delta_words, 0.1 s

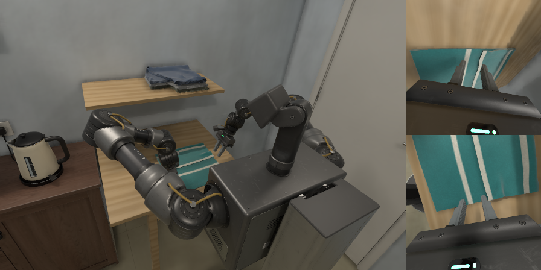R 136 735 975, -36 93 -12, -46 -6 88, 35. L -110 750 816, -5 85 52, -39 -49 78, 35. Base. Camera 1623, 4 54 84, 100 -7 0

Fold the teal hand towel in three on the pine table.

R right 12 up 2 near 28 tipnear 1 tipright 1 L right 11 up 8 near 20 tipnear 6 cw 1 tipright 3 B500500500
